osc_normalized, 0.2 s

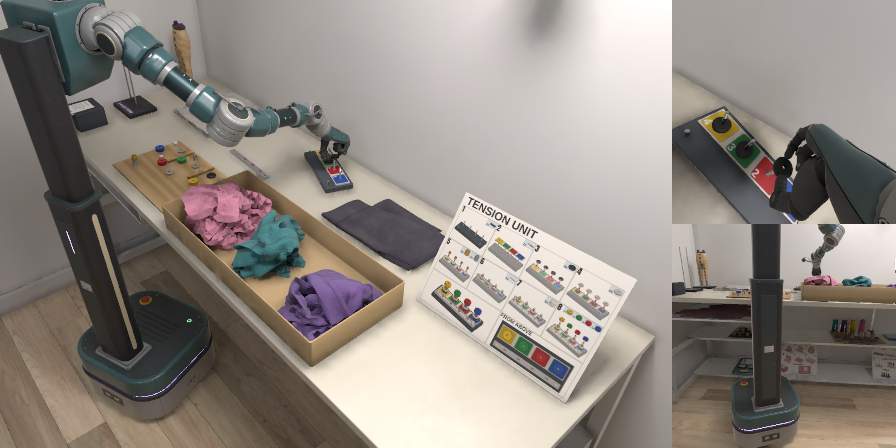R 511 -530 872, -1 0 -100, 88 -48 -1, 14, tips 17 27 106, 18 68 108, 6 45 63, -10 43 56, -22 42 51. Base. Camera -912 -1323 1827, 70 39 -60, 48 -87 0

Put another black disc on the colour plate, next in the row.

[-0.002, -0.001, -0.015, 0.000, 0.000, 0.000, 1.00, 0.000, 0.000, 0.000, 0.000, 0.000, 0.000, 0.000, 0.000, 0.000, 0.000, 0.000, 0.000, 0.000, 0.000, 0.000, 0.000, 0.000, 0.000]
